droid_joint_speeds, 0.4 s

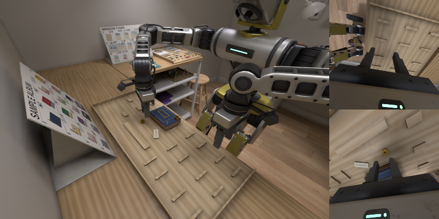R joints 95 34 -102 93 -87 80 -108, 473 -141 67, 0 0 -100, -23 -97 0, 30. L joints 108 49 -107 119 -82 81 -20, 376 175 116, 0 0 -100, 100 3 0, 50. Torso joints 354. Base. Camera 726 324 472, -49 -64 -59, -80 60 2

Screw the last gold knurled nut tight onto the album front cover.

[-0.05, 0.01, 0.05, -0.13, -0.01, 0.03, -1.30, 0.73, 0.00, 0.00, 0.00, 0.00, 0.00, 0.00, 0.00, 0.54, 0.000, 0.000, 0.000, 0.000]
